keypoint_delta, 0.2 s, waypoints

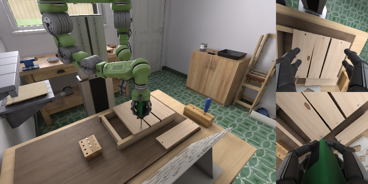R 13 493 604, 1 100 -2, 100 -1 -8, 19, tips 20 -16 144, 18 18 145, -18 16 145, -18 -17 145. L -59 482 849, 11 99 11, 67 -16 73, 119, tips 19 68 147, 18 -67 147, -18 -67 146, -18 68 146. Base. Camera 700, -1 52 86, 100 1 0

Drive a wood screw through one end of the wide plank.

R498518500516499500487499501t498536476i500447458m500449458r500551458 L501501498497500498503499505i500500500m500500500r500500500 B500500500
